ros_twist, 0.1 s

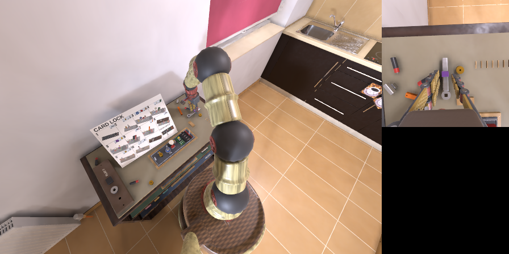R 629 -207 59, 3 -14 -99, -97 -22 0, 34. Base. Camera 40 155 901, 47 -26 -84, -49 -87 0

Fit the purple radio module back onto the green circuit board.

twist: {linear: {x: -0.009, y: 0.009, z: -0.007}, angular: {x: -0.67, y: -0.13, z: 0.00}}
gripper: {position: 0.034}
cmd_vel: {linear: {x: 0.000, y: 0.000}, angular: {z: 0.00}}
